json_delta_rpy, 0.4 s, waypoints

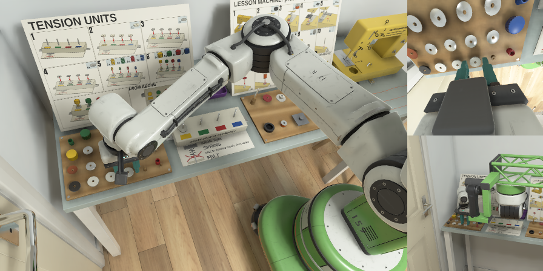R 740 -300 33, 0 0 -100, -100 -5 0, 34. Base. Camera 722 42 704, -26 -49 -83, -95 30 12

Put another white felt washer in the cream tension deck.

{"arm": {"position": {"x": 0.3, "y": -1.1, "z": -14.7}}, "base": {"forward": -0.2, "left": -0.1, "turn_left": 0.0}}
